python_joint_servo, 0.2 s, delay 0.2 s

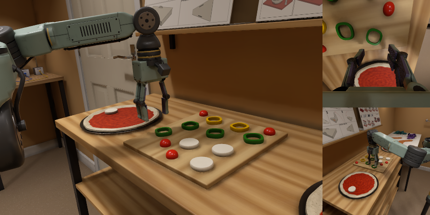R joints -95 105 80 109 73 95 65, 582 285 74, 0 0 -100, -99 -16 0, 62. Torso joints 618. Base. Camera 344 -388 300, 35 89 -29, 92 -38 -8
arm.servo_j([-1.663, 1.824, 1.399, 1.903, 1.277, 1.649, 1.136])
arm.gripper.move(0.062)
torso.move(0.618)
base.move(0.000, 0.000, 0.000)

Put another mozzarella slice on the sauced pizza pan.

arm.servo_j([-1.513, 1.870, 1.408, 2.017, 1.235, 1.586, 0.860])
torso.move(0.619)
